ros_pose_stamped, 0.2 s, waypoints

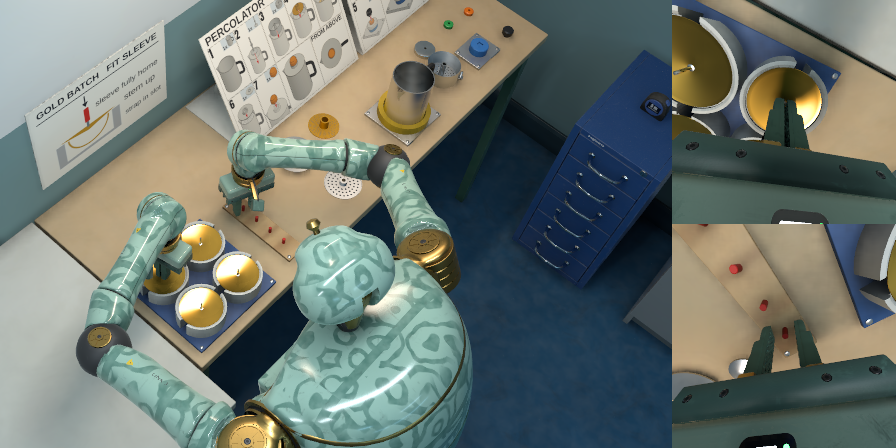R 539 -244 823, 1 1 -100, 35 94 1, 26. L 536 6 857, 0 2 -100, 98 18 0, 2. Base. Camera -170 637 2559, 26 -48 -84, -76 -64 13
right_pose: {position: {x: 0.5394, y: -0.2440, z: 0.8234}, orientation: {x: 0.176, y: 0.984, z: 0.004, w: 0.004}}
right_gripper: {position: 0.0262}
left_pose: {position: {x: 0.5356, y: 0.0059, z: 0.8571}, orientation: {x: -0.640, y: -0.769, z: -0.007, w: 0.007}}
left_gripper: {position: 0.0025}
base: {forward: 0.0000, left: 0.0000, turn_left: 0.000}

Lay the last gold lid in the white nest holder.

right_pose: {position: {x: 0.5405, y: -0.2434, z: 0.8228}, orientation: {x: 0.175, y: 0.985, z: 0.003, w: 0.005}}
left_pose: {position: {x: 0.5356, y: 0.0060, z: 0.8564}, orientation: {x: -0.640, y: -0.769, z: -0.008, w: 0.009}}
left_gripper: {position: 0.0005}
base: {forward: 0.0001, left: 0.0001, turn_left: 0.000}
